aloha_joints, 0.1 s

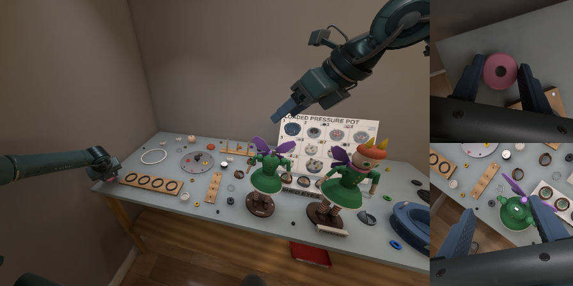R joints 126 41 -97 102 -71 67 18, 488 -77 1153, 41 41 -81, 71 -70 0, 65. L joints 91 73 -121 77 -117 50 81, 480 618 784, 28 43 -86, 85 -52 2, 42. Torso joints 338. Base. Camera 116 20 1286, 82 19 -54, 22 -97 0
[1.593, 1.273, -2.109, 1.349, -2.045, 0.873, 1.416, 0.38, 2.195, 0.708, -1.684, 1.778, -1.234, 1.168, 0.319, 0.59, 0.338, 0.000, 0.000, 0.000]

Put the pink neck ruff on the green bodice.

[1.654, 1.325, -2.080, 1.525, -2.113, 0.971, 1.426, 0.29, 2.235, 0.863, -1.692, 1.872, -1.260, 1.222, 0.376, 0.59, 0.338, 0.000, 0.000, 0.000]
